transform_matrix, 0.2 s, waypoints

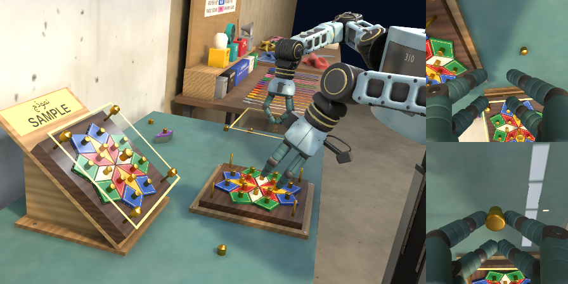R 316 -309 122, 6 13 -99, -93 38 0, 16, tips 19 -18 131, 19 15 131, -19 7 128, -19 -6 127. L 436 211 174, 36 -21 -91, 50 86 0, 20, tips 18 18 131, 19 -18 131, -19 -18 131, -19 18 131. Base. Camera 659 967 522, -11 -93 -36, -99 8 10
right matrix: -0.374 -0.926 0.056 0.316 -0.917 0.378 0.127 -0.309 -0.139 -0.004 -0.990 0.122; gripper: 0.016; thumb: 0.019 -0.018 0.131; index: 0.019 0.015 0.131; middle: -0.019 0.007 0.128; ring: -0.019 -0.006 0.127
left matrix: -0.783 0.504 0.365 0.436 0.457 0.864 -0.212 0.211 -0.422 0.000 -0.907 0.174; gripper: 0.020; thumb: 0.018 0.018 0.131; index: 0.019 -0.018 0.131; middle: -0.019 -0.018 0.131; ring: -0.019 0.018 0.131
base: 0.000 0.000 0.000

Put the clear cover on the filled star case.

right matrix: -0.372 -0.927 0.052 0.333 -0.918 0.376 0.128 -0.258 -0.138 0.000 -0.990 0.142; gripper: 0.001; thumb: 0.018 -0.010 0.128; index: 0.019 0.002 0.126; middle: -0.019 0.005 0.127; ring: -0.019 -0.004 0.126
left matrix: -0.783 0.504 0.364 0.436 0.457 0.864 -0.213 0.211 -0.422 0.000 -0.907 0.174; index: 0.019 -0.019 0.131
